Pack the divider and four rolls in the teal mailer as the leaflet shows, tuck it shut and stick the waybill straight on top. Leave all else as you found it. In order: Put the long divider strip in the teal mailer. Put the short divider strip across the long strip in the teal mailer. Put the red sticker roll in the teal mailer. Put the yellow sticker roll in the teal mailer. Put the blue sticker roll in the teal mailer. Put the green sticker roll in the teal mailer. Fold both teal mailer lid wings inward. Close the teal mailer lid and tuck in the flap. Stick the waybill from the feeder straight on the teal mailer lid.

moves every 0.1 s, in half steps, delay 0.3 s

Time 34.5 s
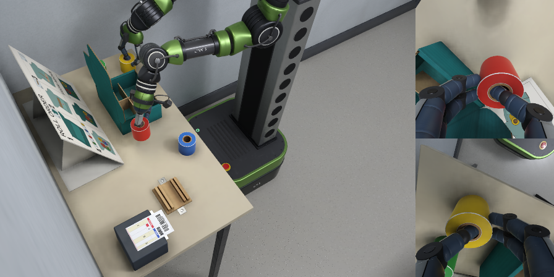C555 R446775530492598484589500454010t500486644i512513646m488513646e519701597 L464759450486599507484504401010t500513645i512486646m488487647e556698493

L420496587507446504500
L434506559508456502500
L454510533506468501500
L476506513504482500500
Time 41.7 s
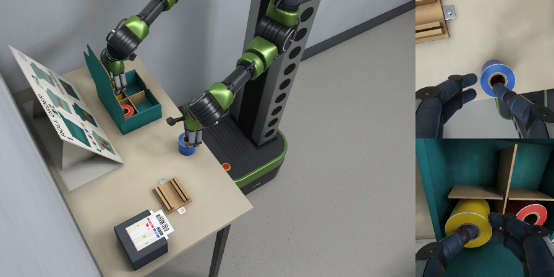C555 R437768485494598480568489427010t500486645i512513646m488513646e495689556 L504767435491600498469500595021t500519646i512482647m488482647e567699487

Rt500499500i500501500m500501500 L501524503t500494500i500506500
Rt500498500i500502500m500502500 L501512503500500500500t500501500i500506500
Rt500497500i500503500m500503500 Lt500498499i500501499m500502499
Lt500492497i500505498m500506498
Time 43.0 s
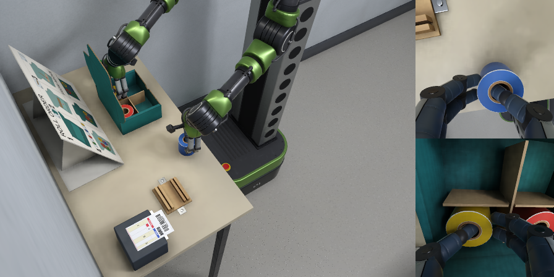C555 R437773485494598480568489427017t500483645i512516646m488517647e494688554 L504775435492600497469500595010t500514645i512487646m488486647e565698486

R508466498496508500500t500499500i500501500m500501500 L494472506
R511454502492520498500 L487452513
R514450508484540495500t500499501i500502500 L466432529498500499500
R515454518475566492500m500501500 L443420548
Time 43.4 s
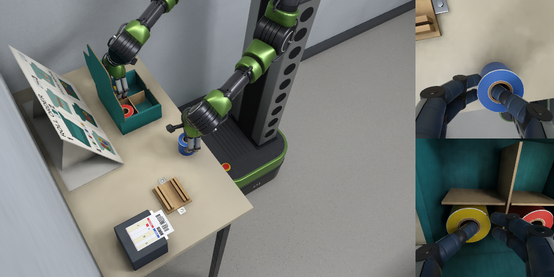C555 R437771484494598480568489427018t500482644i512517646m488517647e494689554 L503774435492600497469500595010t500514645i512487646m488487647e565698486

R506464536469594489500 L421416569498500496500
R491472553467614485500 L408418587498500496500
R474480571471626482500 L400428601496498495500
R461486584476628481500 L396440608495494497500
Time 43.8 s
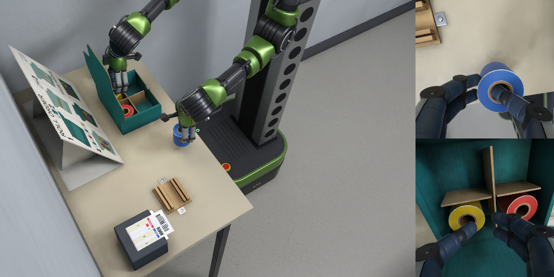C555 R439764485490596472548480414021t500481645i512518646m488518647e496691558 L497764439493600497469501595010t500514645i512487646m488487647e565699488

R450492596481630477500 L396452615495492497500
R441498607486632473500 L397464620496488500500
R436502611490634470500 L399476626496484500500
R436506611494630468500 L403490631494480499500
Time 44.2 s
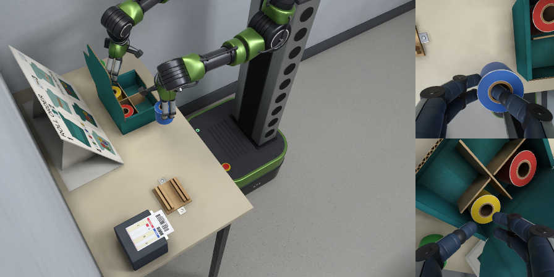C555 R435761496478592468482464409021t500481645i512519646m488518647e497694566 L481753454496600494468505595010t500514645i512487646m488487647e562698490

R436508606495630466500 L407500631493478500500
R436510599495630462500 L412510631493474500500
R440508581494628459500 L425516616493476503500
R443506552494622456500 L443516594495478504500
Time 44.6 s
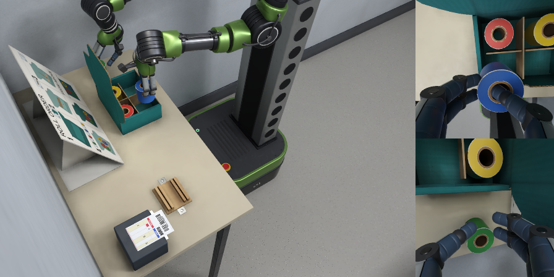C555 R424761513473594481421467448021t500481645i512519646m488518647e492694571 L465750474498599490460509591010t500514645i512487646m488487647e555697493

R454504526493606461500 L465512563498484503500
R465500504494584468500
R478496494495558478500
R491496492496532488500
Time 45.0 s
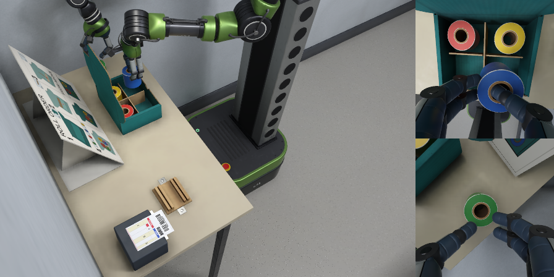C555 R415763525486599492402487514021t500481645i512519646m488518647e481691573 L453752492500599486448512585010t500514645i512487646m488487647e549696497

hold
hold
hold
R502498501 L502498501
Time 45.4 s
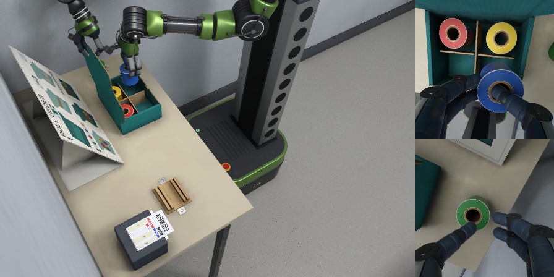C555 R411763525496600493410500544021t500481645i512519646m488518647e474687573 L451753494500599486446512583010t500514645i512487646m488487647e548696498

R502498501500500500500
L502502501
L502510501
L502528501498500499500
L500550500t500485494i500513495
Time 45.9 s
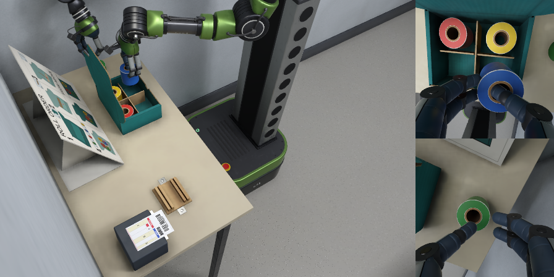C555 R411763525496600492411500545021t500481645i512519646m488518647e473687573 L451753494499599486446512583010t500514645i512487646m488487647e548696498

R503504499 L500566500
R501514498 L500572500
R499526497 L503568499
R499540497 L503560499
